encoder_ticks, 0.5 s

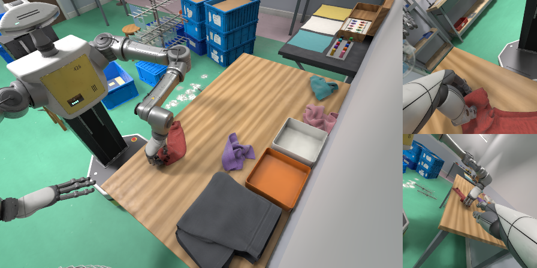R joints 45 99 -44 119 137 -47 -54, 509 -350 920, 7 20 -98, 32 92 21, 39, tips 30 105 101, 29 155 104, 5 166 110, -18 153 110. L joints 79 39 -74 102 97 -70 -34, 590 20 823, 10 28 -96, 32 90 29, 20, tips 16 -36 132, 24 -70 134, 6 -76 134, -12 -74 132. Torso joints 604. Base. Camera 1083 -253 1601, -42 47 -78, 80 60 -7
2554,3170,1544,3399,3603,1509,1437,39,30,105,101,29,155,104,5,166,110,-18,153,110,2950,2491,1206,3206,3148,1255,1667,20,16,-36,132,24,-70,134,6,-76,134,-12,-74,132,604,0,0,2048

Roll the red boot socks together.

2555,3170,1544,3399,3603,1509,1437,40,30,104,102,29,155,105,5,166,109,-19,156,105,2974,2475,1179,3203,3124,1223,1694,0,16,-46,130,24,-63,133,6,-70,134,-12,-68,132,604,0,0,2048
